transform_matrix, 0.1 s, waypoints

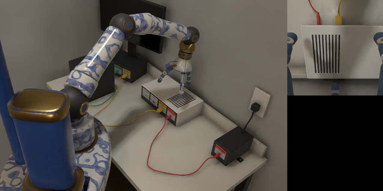R 458 -363 158, -12 13 -98, 97 24 -9, 142, tips 0 -82 147, 71 41 146, -71 41 147. Base. Camera -732 -294 1000, 79 5 -61, 10 -99 4
matrix: -0.228 0.966 -0.120 0.458 0.961 0.243 0.132 -0.363 0.157 -0.086 -0.984 0.158; gripper: 0.142; thumb: 0.000 -0.082 0.147; index: 0.071 0.041 0.146; middle: -0.071 0.041 0.147
base: 0.000 0.000 0.000

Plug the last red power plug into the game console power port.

matrix: -0.222 0.967 -0.121 0.476 0.962 0.238 0.133 -0.362 0.158 -0.087 -0.984 0.149; thumb: 0.000 -0.081 0.147; middle: -0.070 0.041 0.146
